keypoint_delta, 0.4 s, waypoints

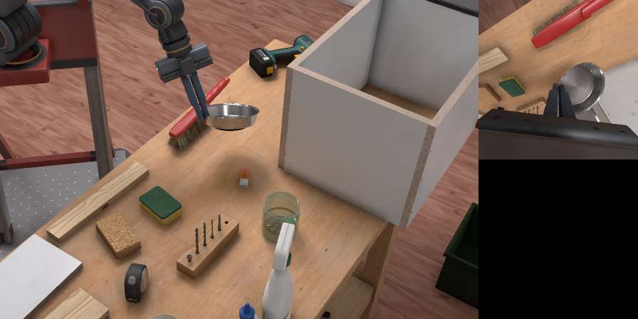R -66 1028 1259, 33 90 -29, 90 -21 38, 5. Camera 1186, 2 68 73, 100 -2 0

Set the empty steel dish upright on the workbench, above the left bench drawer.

R571554540505512579496509573
